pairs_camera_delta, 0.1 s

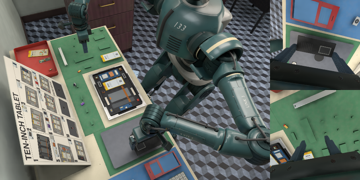R -259 -224 1062, -6 55 83, -34 -79 51, 58. L 44 195 807, -6 55 83, -90 33 -28, 109. Base. Camera 1693, 5 -55 -83

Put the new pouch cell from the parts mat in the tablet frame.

R: position x=+57 y=+2 z=+3 rotation rx=+0.3 ry=-0.8 rz=-2.5 | L: position x=+0 y=+0 z=+0 grip=-9 | base forward=+0 left=+0 turn_left=+0.0
